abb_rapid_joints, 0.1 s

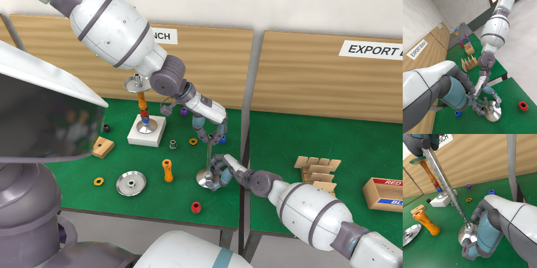R joints 73 50 -87 102 99 -13 19, 606 -21 22, -28 72 -64, 93 36 0, 37, tips 22 18 142, 23 97 144, 9 54 93. L joints 148 24 -144 118 95 -7 14, 603 -21 235, 1 -1 -100, -37 93 -1, 1, tips 22 -45 153, 33 -68 155, 8 -64 153. Torso joints 484. Base. Camera 56 -215 865, 64 26 -73, 39 -92 1
T_ROB_R: MoveAbsJ [73.3,50.4,-87.1,101.9,99.1,-13.4,18.7], vmax, fine, tool0;
T_ROB_R: g_MoveTo 36.8;
T_ROB_R: Set_thumb [22.4,18.3,142.2];
T_ROB_R: Set_index [22.6,96.6,143.9];
T_ROB_R: Set_middle [8.7,54.4,93.2];
T_ROB_L: MoveAbsJ [147.6,23.5,-144.3,117.7,95.4,-7.0,14.5], vmax, fine, tool0;
T_ROB_L: g_MoveTo 0.7;
T_ROB_L: Set_thumb [22.2,-45.2,152.6];
T_ROB_L: Set_index [33.4,-68.5,154.6];
T_ROB_L: Set_middle [8.3,-64.1,153.1];
Set_torso [483.5];
Set_base [0.0,0.0,0.0];

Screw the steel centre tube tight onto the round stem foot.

T_ROB_R: MoveAbsJ [72.9,50.0,-87.1,101.3,99.4,-13.8,18.2], vmax, fine, tool0;
T_ROB_R: g_MoveTo 21.9;
T_ROB_R: Set_thumb [18.0,22.6,141.6];
T_ROB_R: Set_index [20.7,96.5,144.7];
T_ROB_R: Set_middle [8.7,54.3,93.6];
T_ROB_L: MoveAbsJ [142.9,28.4,-137.7,116.6,102.0,-13.8,2.3], vmax, fine, tool0;
T_ROB_L: g_MoveTo 0.4;
T_ROB_L: Set_thumb [23.2,-55.3,149.4];
T_ROB_L: Set_index [32.1,-62.6,152.5];
T_ROB_L: Set_middle [8.4,-61.5,151.7];
